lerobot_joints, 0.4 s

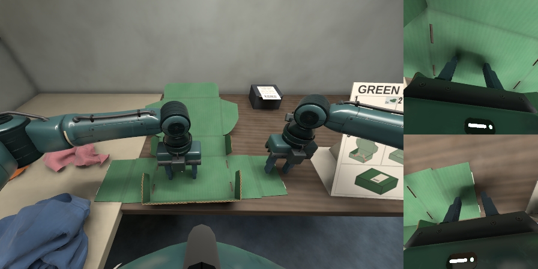R joints 81 56 -89 111 86 -82 53, 424 -227 24, 0 8 -100, 3 -100 -8, 46. L joints 78 26 -88 105 79 -90 81, 410 58 15, 1 0 -100, 4 -100 0, 59. Torso joints 309. Base. Head 0 42. Camera 111 0 444, 74 0 -67, 0 -100 0
{"right_j1.pos": 81.1, "right_j2.pos": 56.1, "right_j3.pos": -88.9, "right_j4.pos": 110.7, "right_j5.pos": 85.8, "right_j6.pos": -82.3, "right_j7.pos": 52.6, "right_grip.pos": 42, "left_j1.pos": 78.5, "left_j2.pos": 26.2, "left_j3.pos": -88.0, "left_j4.pos": 105.1, "left_j5.pos": 78.8, "left_j6.pos": -89.5, "left_j7.pos": 80.8, "left_grip.pos": 54, "t1.pos": 308.8, "forward.pos": 0.0, "left.pos": 0.0, "turn_left.pos": 0.0, "pan.pos": 0.0, "tilt.pos": 42.0}

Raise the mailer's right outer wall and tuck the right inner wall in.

{"right_j1.pos": 79.8, "right_j2.pos": 55.6, "right_j3.pos": -89.4, "right_j4.pos": 109.9, "right_j5.pos": 84.7, "right_j6.pos": -81.1, "right_j7.pos": 52.4, "right_grip.pos": 42, "left_j1.pos": 77.3, "left_j2.pos": 26.1, "left_j3.pos": -88.7, "left_j4.pos": 104.2, "left_j5.pos": 78.0, "left_j6.pos": -88.2, "left_j7.pos": 80.1, "left_grip.pos": 54, "t1.pos": 307.9, "forward.pos": 0.0, "left.pos": 0.1, "turn_left.pos": 0.0, "pan.pos": 0.1, "tilt.pos": 41.9}
